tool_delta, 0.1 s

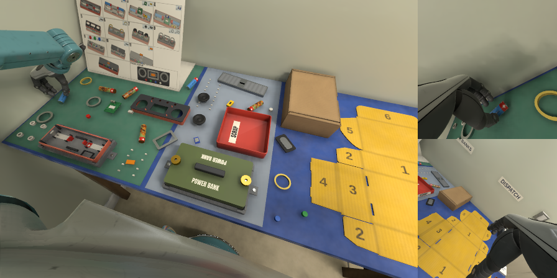R 500 157 2, 0 100 0, 31 0 95, 96, tips 15 -12 123, 21 106 124, 4 106 125. L -549 439 491, -19 98 -1, 98 19 5, 25, tips 15 -27 124, 24 -67 126, 6 -67 125. Base. Head 18 57. Camera 469, 0 84 54, 100 0 0

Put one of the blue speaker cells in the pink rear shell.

R500500500 L500502512500500500501t500500499i499500500m500500500 B500500500
